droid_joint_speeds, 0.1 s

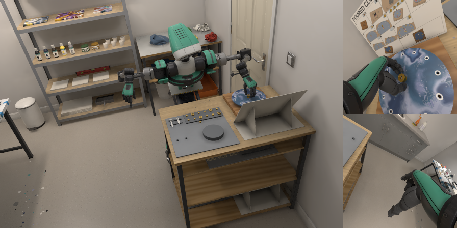R joints 118 106 -71 121 83 -90 32, 400 -475 177, -1 0 -100, 94 -35 0, 70, tips 15 -12 123, 16 102 125, 6 44 74, -10 40 66, -22 39 60. L joints 86 91 -59 125 68 -79 55, 485 372 83, -1 -1 -100, -94 -34 1, 34, tips 15 -22 124, 24 -71 125, 6 -72 125, -10 -42 60, -22 -40 54. Torso joints 158. Base. Camera 2097 -416 1246, -80 10 -59, 21 97 -12

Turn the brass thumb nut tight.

[0.00, 0.00, 0.00, 0.00, 0.00, 0.00, 0.00, 0.27, 0.000, 0.000, 0.000, 0.000, 0.000, 0.000, 0.000, 0.000, 0.000, 0.000, 0.000, 0.000, 0.000, 0.000, 0.000, -0.01, -0.04, 0.00, -0.04, -0.02, 0.00, 0.00, 0.58, -0.001, 0.035, 0.000, 0.000, -0.039, 0.000, 0.000, -0.037, 0.000, 0.000, 0.000, 0.014, 0.000, 0.000, 0.000, 0.000, 0.000, 0.000, 0.00]
